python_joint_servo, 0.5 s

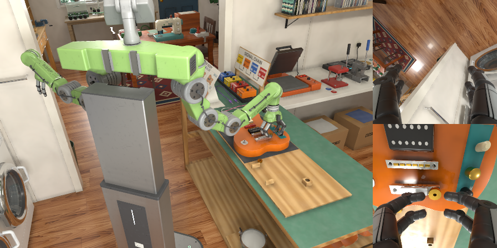R joints 37 22 23 67 110 150 126, 456 -525 87, -11 -9 -99, 67 -74 0, 32, tips 19 -24 131, 18 24 131, -18 24 130, -18 -24 130. L joints 77 38 42 44 161 125 61, 332 791 305, 49 23 -84, -87 19 -45, 126, tips 18 74 147, 18 -74 147, -18 -74 147, -18 74 147. Torso joints 798. Base. Camera -885 -552 966, 79 31 -52, 33 -94 -5
right.servo_j([0.649, 0.382, 0.404, 1.168, 1.916, 2.612, 2.199])
right.gripper.move(0.032)
right.move_thumb(0.019, -0.024, 0.131)
right.move_index(0.018, 0.024, 0.131)
right.move_middle(-0.018, 0.024, 0.130)
right.move_ring(-0.018, -0.024, 0.130)
left.servo_j([1.338, 0.664, 0.726, 0.771, 2.818, 2.188, 1.073])
left.gripper.move(0.126)
left.move_thumb(0.018, 0.074, 0.147)
left.move_index(0.018, -0.074, 0.147)
left.move_middle(-0.018, -0.074, 0.147)
left.move_ring(-0.018, 0.074, 0.147)
torso.move(0.798)
base.move(0.000, 0.000, 0.000)

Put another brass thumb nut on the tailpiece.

right.servo_j([0.692, 0.130, 0.481, 1.507, 2.071, 2.442, 1.985])
right.move_thumb(0.019, -0.025, 0.131)
right.move_index(0.018, 0.025, 0.131)
right.move_middle(-0.018, 0.024, 0.131)
